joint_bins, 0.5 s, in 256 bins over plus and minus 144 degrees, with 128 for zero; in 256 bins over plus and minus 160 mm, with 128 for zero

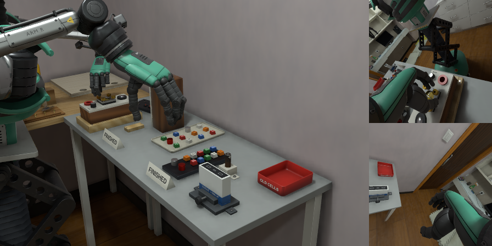R joints 83 138 -54 139 90 -74 48, 262 -479 343, 1 -1 -100, 77 -63 1, 60, tips 15 9 124, 21 84 125, 4 84 125, -12 85 122, -27 87 109. L joints 80 75 -85 86 121 -95 -113, 394 385 128, -1 0 -100, 54 84 0, 30, tips 15 -22 125, 24 -67 125, 6 -66 125, -10 -41 65, -21 -39 60. Torso joints 266. Base. Camera -43 -1186 645, 43 82 -39, 88 -47 -3

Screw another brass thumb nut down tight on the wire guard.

128 128 128 128 128 128 128 161 128 128 128 128 128 128 128 128 128 128 128 128 128 128 128 123 143 129 143 130 157 162 64 128 127 128 128 128 128 128 128 128 128 129 129 128 128 128 128 128 128 128
